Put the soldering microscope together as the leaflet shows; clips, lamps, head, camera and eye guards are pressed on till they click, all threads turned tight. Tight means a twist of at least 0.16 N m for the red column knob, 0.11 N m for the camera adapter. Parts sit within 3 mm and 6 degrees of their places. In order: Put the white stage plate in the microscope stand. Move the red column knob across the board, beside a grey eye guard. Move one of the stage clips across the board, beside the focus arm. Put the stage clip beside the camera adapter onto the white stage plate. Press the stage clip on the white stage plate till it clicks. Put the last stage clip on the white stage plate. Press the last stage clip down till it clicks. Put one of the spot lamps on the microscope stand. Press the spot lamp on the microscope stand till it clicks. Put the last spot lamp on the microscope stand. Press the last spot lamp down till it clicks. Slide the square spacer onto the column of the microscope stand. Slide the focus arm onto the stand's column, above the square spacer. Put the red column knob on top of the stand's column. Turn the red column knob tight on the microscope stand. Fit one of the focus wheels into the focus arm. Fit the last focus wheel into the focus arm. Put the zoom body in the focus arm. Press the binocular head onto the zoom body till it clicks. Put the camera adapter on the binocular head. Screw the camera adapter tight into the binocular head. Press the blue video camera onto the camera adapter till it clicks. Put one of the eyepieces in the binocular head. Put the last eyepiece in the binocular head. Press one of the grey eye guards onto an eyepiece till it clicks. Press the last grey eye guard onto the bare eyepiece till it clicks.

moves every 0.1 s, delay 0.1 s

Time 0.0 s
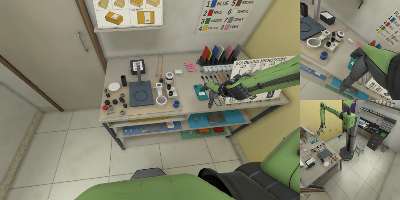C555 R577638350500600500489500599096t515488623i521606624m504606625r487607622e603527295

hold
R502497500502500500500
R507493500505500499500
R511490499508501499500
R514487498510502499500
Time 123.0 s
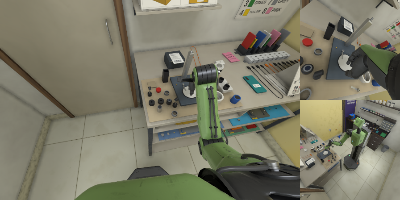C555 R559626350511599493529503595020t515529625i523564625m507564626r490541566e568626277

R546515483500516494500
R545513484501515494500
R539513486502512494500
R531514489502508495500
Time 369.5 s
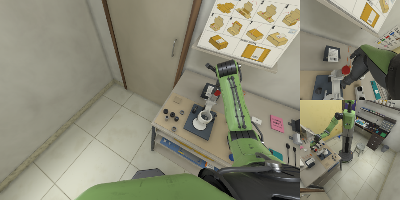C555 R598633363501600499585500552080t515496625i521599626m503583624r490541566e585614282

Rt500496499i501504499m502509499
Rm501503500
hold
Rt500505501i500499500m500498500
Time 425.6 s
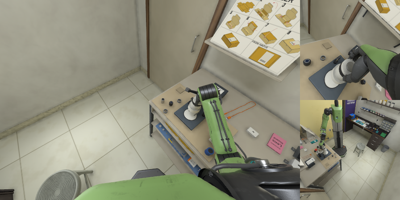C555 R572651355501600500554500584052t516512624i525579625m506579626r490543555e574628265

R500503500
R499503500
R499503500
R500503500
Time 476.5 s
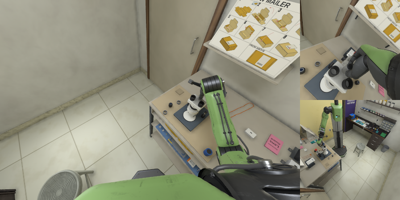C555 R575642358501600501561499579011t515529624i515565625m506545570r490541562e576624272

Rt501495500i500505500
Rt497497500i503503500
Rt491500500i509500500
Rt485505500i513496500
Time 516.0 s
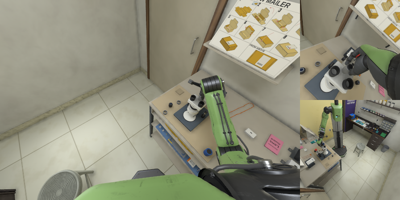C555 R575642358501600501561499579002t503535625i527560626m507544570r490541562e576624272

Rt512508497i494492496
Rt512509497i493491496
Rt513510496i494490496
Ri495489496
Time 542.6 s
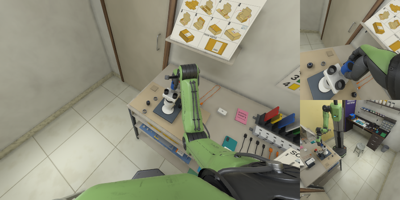C554 R536634373500600504505496600032t515523624i523570625m506570625r490542556e546626286

R501516500
R501518500
R501520500
R501502504500500500500
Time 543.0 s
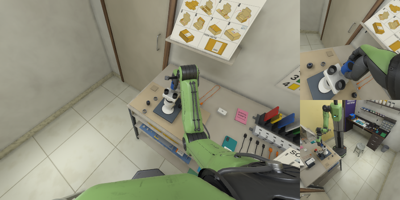C554 R536635373500600505505495600032t515524624i523570625m506570625r490542556e546626286

hold
hold
hold
hold
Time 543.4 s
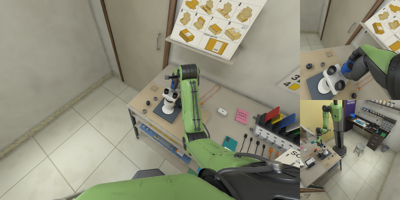C555 R536634373500600504505496600032t515523624i523570625m506570625r490542556e546625285

hold
R500501502
hold
R500501502500500500500
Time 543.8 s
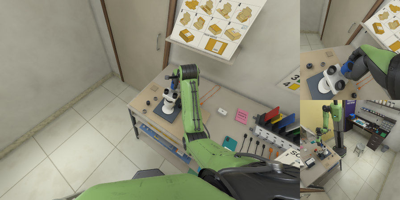C555 R536634373500600504505496600032t515523624i523570625m506570625r490542556e546625286

hold
hold
R500500501500500500500
hold
hold
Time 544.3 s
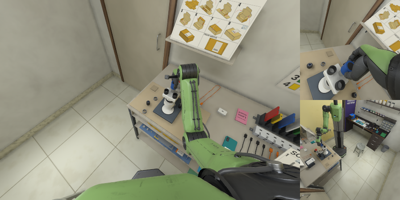C555 R536634373500600503506497600032t515523624i523570625m506570625r490542556e546625286

hold
Rt502523493i499489497m500489496r500501500
Rt500506499i500497499m500497499r500501500
Rt500499500i500501500m500501500r500499500
Rt500498500i500503500m500503500r500499500
Rt500498500i500504500m500504500
Rt500496500i500506500m500505500r500500501
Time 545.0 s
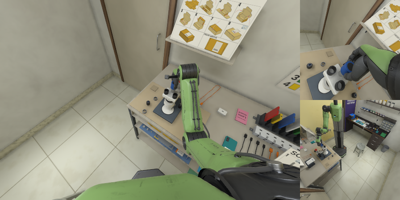C555 R536634373500600504506496600039t515519624i524573625m506573625r490542556e546625286

Rt500494500i500505500m500505500r500499505
Ri500504500m500504500r500498506
Rt501498500r500498506
Rt501501500r500500505
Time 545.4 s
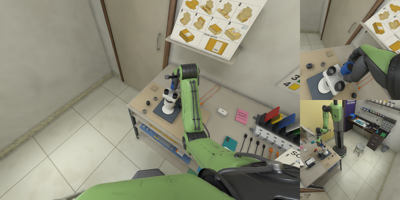C555 R536634373500600504506496600049t515514624i524578625m506578625r490540562e546625286

hold
Rt500501500r500500502
Rr500500501
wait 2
R500494500
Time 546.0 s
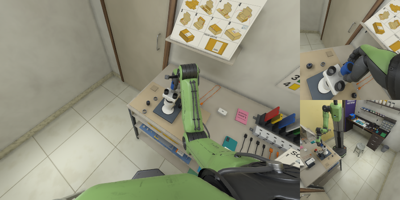C555 R536634373500600504506496600048t515515624i524578625m506578625r490540566e546625286

R501487500
R505484500500501499500
R508485500500502499500
R506491500500501499500
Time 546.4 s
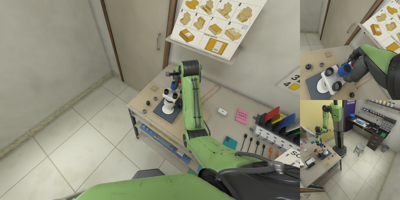C555 R537629373501600504507496600048t515515624i524578625m506578625r490540566e546624288

R503497500
hold
hold
R508502500500501499500t500504500i500497500m500497500
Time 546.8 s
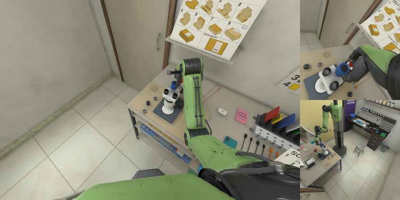C555 R538627373502600504507496600048t515515624i524578625m506578625r490540566e547623289

R517504499499503497500t500509499i500496500m500496499
R526506498499504496500t500503500i500497500m500497500
R532507498499505495500t500509499i500495500m500496500r500500499
R540508498498506493500t500498501i500499500m500500501r500500501
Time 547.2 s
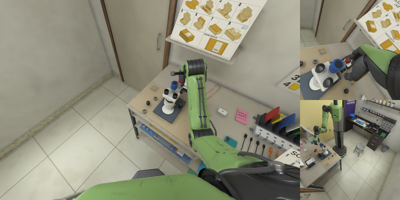C555 R547629372507600503512497599039t515521624i524575625m506575625r490540566e552623288

R545510497498506492500i500501500
R544517498498506492500i500502500r500500501
R541526499498505494500t500498500
R536534499499504495500
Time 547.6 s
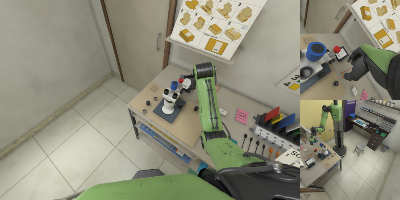C555 R567637372518598498521498598040t515519625i524575625m506575625r490540566e566622284

R531539499499503496500
R529541497498502496500
R527541495499501497500
R524543494499500497500
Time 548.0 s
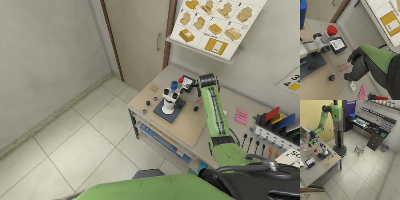C555 R581655371523597495524499597041t515519625i524575625m506575625r490540566e572624278

R519545495499498498500
R512546497500496499500
R505545498501495499500
R501541498500495500500
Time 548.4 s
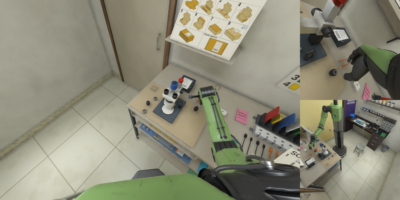C555 R586675369525597495519500598041t515519625i524575625m506575625r490540566e572625274

R500534499500496500500
R500526500501497500500
R499519499501497500500
R499510499
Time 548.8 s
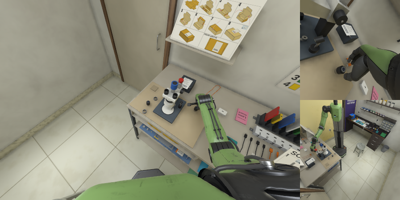C555 R586687369526597497514500599041t515519625i524575625m506575625r490540566e569626274

hold
hold
hold
hold
R500507500499499500500
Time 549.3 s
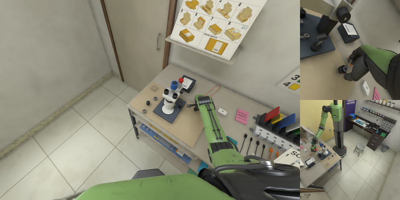C555 R586688369526597497514499599041t515519625i524575625m506575625r490540566e569626274

R499513500
R499514500500498500500
R500512500
R500509500500499500500
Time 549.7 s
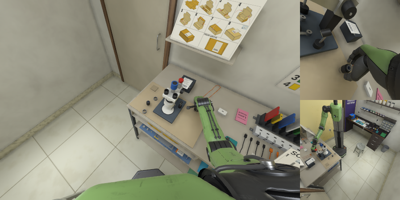C555 R586693369526597497511500599041t515519625i524575625m506575625r490540566e568626275

R500506500
hold
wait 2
Rt500506500i500495500m500495500
hold
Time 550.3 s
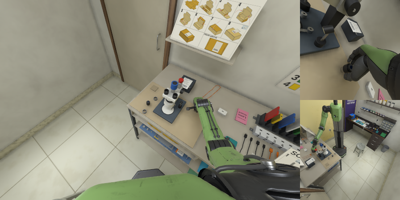C555 R586695369526597497511500599041t515519625i524575625m506575625r490540566e567626276

Rm500495500
Rt500505500i500495500m500495500
Rt500504500i500495500m500495500
Rt500505500m500495500
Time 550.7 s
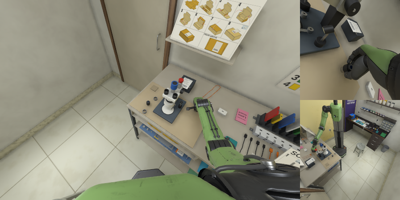C555 R586695369526597497511500599027t515526625i524568625m506568626r490540566e567626276

Rt500500499m500494500
Rt500507498m500497498r500500499
Rt501514496i499495498m500495497r500500497
hold
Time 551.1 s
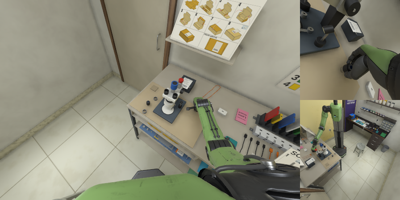C555 R586695369526597497511500599025t515526624i524566625m506565626r490540566e567626276

Rr500500497
Ri499494499r500500497
hold
Rt500511497r500500497
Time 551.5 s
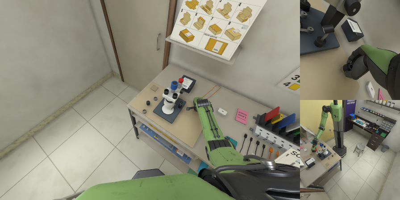C555 R586695369526597497511500599023t515528624i524567625m506566625r490540562e567626276

hold
R499497500r500501497
R499492500500501500500
R500484500500502500500
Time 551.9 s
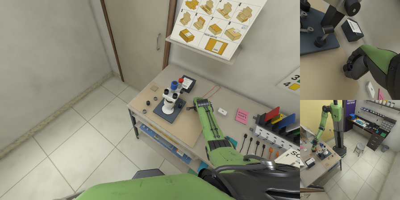C555 R586695369526597497511500599023t515528624i524566625m506566625r490541559e567626276

R500476500500503500500r500501498
R500469500500504500500
R500462500500504500500
R498456502500504500500t501513497i499493498m500494498r500501499
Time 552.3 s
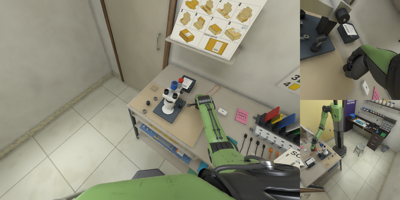C555 R586683369525597496516500599023t515528624i524566625m506566625r490542557e571626274

R494452504499504500500t502515497m500493498
R488452507499501499500t502516496i499492498
R481454509499497499500m500492497
R477454509499495499500
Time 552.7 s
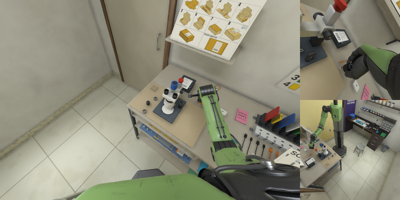C555 R584665370526596495519500598023t515528624i524566625m506566625r490543556e571625276

R476454508498494499500
R477454505498494499500
R477453502499493499500
R478453499499493499500
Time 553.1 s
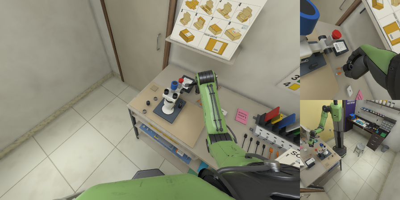C555 R573643373528596495510502599023t515528624i524566625m506565625r490543556e566622285

R479453495499493499500
R478454492499493499500
R478454490499492498500
R472466492499489499500
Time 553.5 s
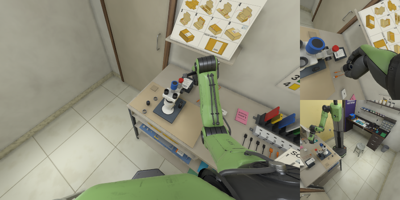C555 R564622371531595498499502600023t515528624i524566625m506565625r490543556e561618292

R460486497499486501500
R451500500499484503500
R448504500500483503500
R448504499501482503500
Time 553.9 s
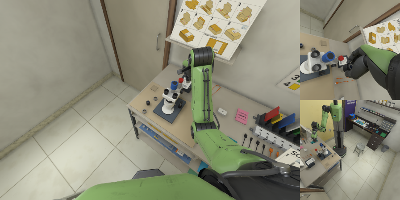C555 R549616370529596503481503598023t516528624i524566625m506565625r490543556e552619294

R448502498501482503500
R457508498501486503500
R472522499501491502500
R486532499
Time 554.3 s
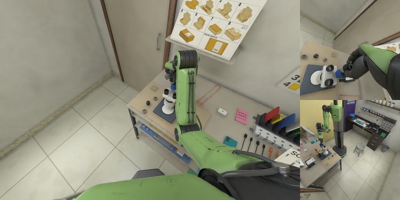C555 R528619369524596511457501590023t516528624i524566625m506565625r490543556e537621292

R496532500
R500526500
R500519499
R499510499
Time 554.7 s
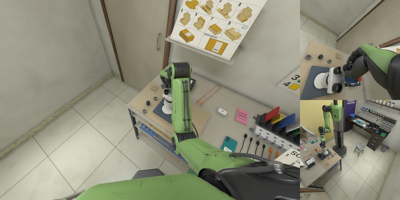C555 R524633369523597512454500589023t516528624i524566625m506565625r490543556e535626284

R499504500
hold
hold
hold
